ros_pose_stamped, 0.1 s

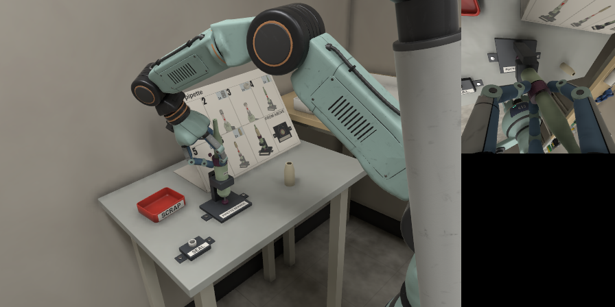R 496 -33 914, -27 -41 -87, -47 -73 50, 32, tips 0 -22 144, 19 15 147, -25 5 145. Base. Camera -106 541 1351, 62 -64 -46, -75 -65 -10
pose: {position: {x: 0.4963, y: -0.0330, z: 0.9142}, orientation: {x: 0.927, y: -0.274, z: -0.075, w: 0.245}}
gripper: {position: 0.0317}
thumb: {thumb_x: 0.0000, thumb_y: -0.0215, thumb_z: 0.1441}
index: {index_x: 0.0188, index_y: 0.0151, index_z: 0.1468}
middle: {middle_x: -0.0254, middle_y: 0.0050, middle_z: 0.1447}
base: {forward: 0.0000, left: 0.0000, turn_left: 0.000}

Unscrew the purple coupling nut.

pose: {position: {x: 0.4931, y: -0.0344, z: 0.9153}, orientation: {x: 0.951, y: -0.167, z: -0.046, w: 0.256}}
gripper: {position: 0.0167}
thumb: {thumb_x: 0.0000, thumb_y: 0.0025, thumb_z: 0.1321}
index: {index_x: -0.0132, index_y: -0.0109, index_z: 0.1198}
middle: {middle_x: 0.0156, middle_y: -0.0010, middle_z: 0.1217}
base: {forward: 0.0000, left: -0.0001, turn_left: 0.000}
